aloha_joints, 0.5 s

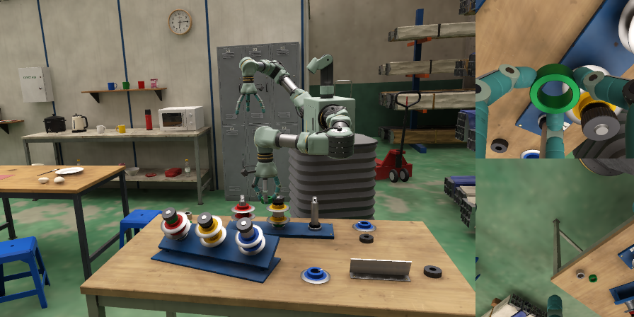R joints -28 133 56 112 -85 111 107, 373 -256 463, 0 0 -100, 0 100 0, 142, tips 0 -82 147, 71 41 147, -71 41 147. L joints 68 75 -69 116 -132 113 -40, 392 408 179, 0 0 -100, 73 -68 0, 39, tips 0 27 146, 23 -13 146, -24 -14 146. Torso joints 440. Base. Camera 596 1781 647, -7 -97 -21, -100 8 -5
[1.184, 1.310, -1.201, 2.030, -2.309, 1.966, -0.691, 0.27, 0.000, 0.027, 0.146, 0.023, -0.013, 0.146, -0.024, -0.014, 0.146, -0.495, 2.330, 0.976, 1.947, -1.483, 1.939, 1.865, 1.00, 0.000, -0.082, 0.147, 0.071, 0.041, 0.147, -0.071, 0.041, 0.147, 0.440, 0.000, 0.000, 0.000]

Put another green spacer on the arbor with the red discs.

[1.325, 0.931, -1.262, 1.893, -2.417, 2.132, -0.553, 0.17, 0.000, 0.007, 0.137, -0.003, 0.002, 0.132, 0.001, 0.001, 0.133, -0.492, 2.328, 0.977, 1.949, -1.482, 1.941, 1.866, 1.00, 0.000, -0.082, 0.147, 0.071, 0.041, 0.147, -0.071, 0.041, 0.147, 0.440, 0.000, 0.000, 0.000]
